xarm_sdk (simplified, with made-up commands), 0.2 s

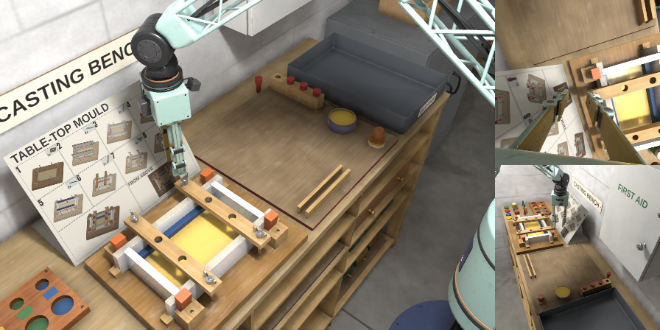R 808 420 145, 0 0 -100, -90 43 0, 48. Camera 85 977 996, 47 -54 -70, -76 -65 0
arm.set_servo_cartesian([807.9, 420.5, 145.5, 179.9, -0.2, -115.3])
arm.set_gripper_position(230)

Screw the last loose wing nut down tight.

arm.set_servo_cartesian([793.7, 400.5, 146.5, 179.9, -0.2, -110.3])
